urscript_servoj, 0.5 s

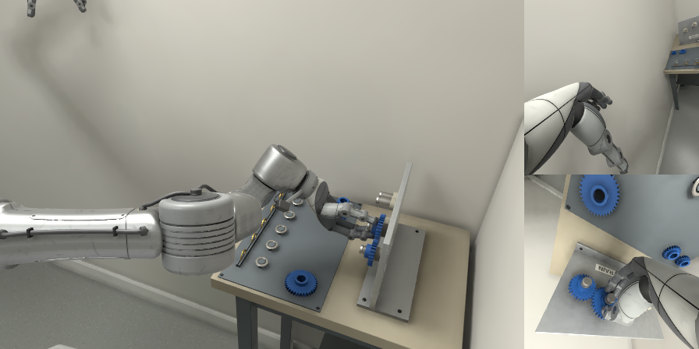R joints 84 53 -100 89 38 -75 -43, 814 -380 136, 59 -80 0, 26 20 -94, 25, tips 15 29 134, 26 71 136, 7 70 135, -11 47 60. L joints 34 101 28 127 111 -105 51, 396 405 450, 0 0 -100, -100 0 0, 104, tips 9 10 133, 25 -112 135, 6 -113 135, -11 -113 131. Torso joints 674. Base. Camera 280 -862 758, 40 71 -58, 87 -49 0
servoj([1.4629, 0.9221, -1.7462, 1.5546, 0.6600, -1.3064, -0.7543]) # right
rq_move(193) # right
set_thumb([0.015, 0.029, 0.134]) # right
set_index([0.026, 0.071, 0.136]) # right
set_middle([0.007, 0.070, 0.135]) # right
set_ring([-0.011, 0.047, 0.060]) # right
servoj([0.6001, 1.7562, 0.4889, 2.2094, 1.9313, -1.8263, 0.8893]) # left
rq_move(0) # left
set_thumb([0.009, 0.010, 0.133]) # left
set_index([0.025, -0.112, 0.135]) # left
set_middle([0.006, -0.113, 0.135]) # left
set_ring([-0.011, -0.113, 0.131]) # left
set_torso([0.674])
set_base([0.000, 0.000, 0.0000])

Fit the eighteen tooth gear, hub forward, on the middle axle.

servoj([1.4670, 0.9137, -1.7302, 1.6478, 0.6566, -1.3966, -0.6913]) # right
rq_move(160) # right
set_thumb([0.014, 0.023, 0.134]) # right
set_index([0.026, 0.078, 0.136]) # right
set_middle([0.007, 0.078, 0.135]) # right
set_ring([-0.011, 0.045, 0.069]) # right
servoj([0.6000, 1.7551, 0.4900, 2.2094, 1.9310, -1.8274, 0.8893]) # left
set_base([0.000, 0.000, -0.0002])
